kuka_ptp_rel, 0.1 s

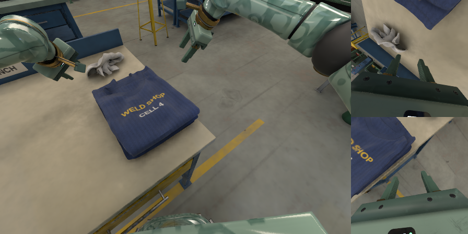R joints 104 23 -84 63 124 -82 -33, 682 -89 975, 23 43 -87, 97 2 26, 60. L joints 99 53 -87 98 80 -84 -52, 657 319 940, 59 12 -80, -68 62 -40, 46. Torso joints 237. Base. Head -6 54. Camera 183 -7 1261, 58 -6 -81, -10 -100 0

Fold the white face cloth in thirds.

R: PTP_REL {A1 -0.02, A2 -0.01, A3 0.01, A4 -0.07, A5 0.02, A6 -0.01, A7 -0.06}
L: PTP_REL {A1 -0.70, A2 -0.33, A3 -0.40, A4 -0.55, A5 -2.25, A6 1.11, A7 -3.03}
